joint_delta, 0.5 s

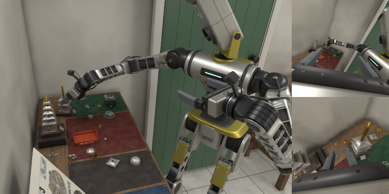R joints -1 68 3 96 -154 72 67, 438 -621 127, 40 -61 -69, -84 -55 0, 34. L joints 59 31 -20 92 -50 84 -35, 418 88 442, -25 -97 -7, -96 24 12, 110. Torso joints 422. Base. Camera 1031 393 750, -69 -56 -46, -65 76 6

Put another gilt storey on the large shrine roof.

R538487469464492482485500 B500500500
